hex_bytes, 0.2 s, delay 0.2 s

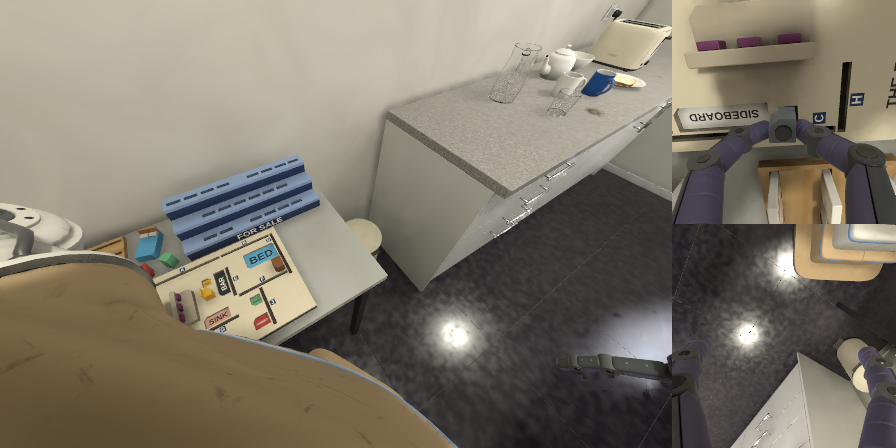R 393 384 14, 0 100 0, -88 0 48, 126, tips 0 -74 146, 0 74 147. L -462 593 152, -1 100 0, 49 1 -87, 15, tips 0 15 145, 0 -17 146. Base. Head 29 52. Camera 664, 0 79 62, 100 0 0

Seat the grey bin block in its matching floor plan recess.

8008008008008008000008008008008008008007FB805833800800800FF9800800800800800800800800800800800
